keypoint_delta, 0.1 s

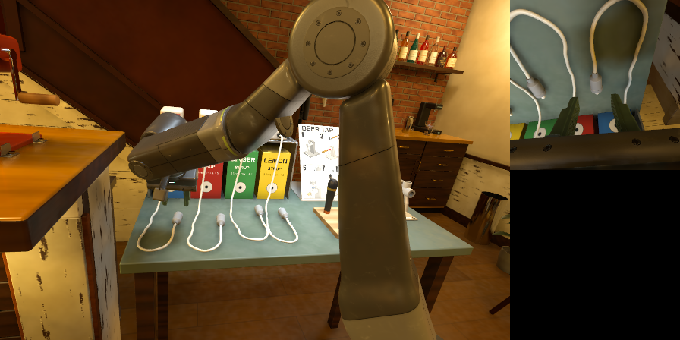R -173 318 632, -6 87 49, -99 0 -11, 44. Base. Camera 411, 3 32 95, 99 -11 0

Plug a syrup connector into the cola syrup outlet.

R498522511500499502500500502 B500500500
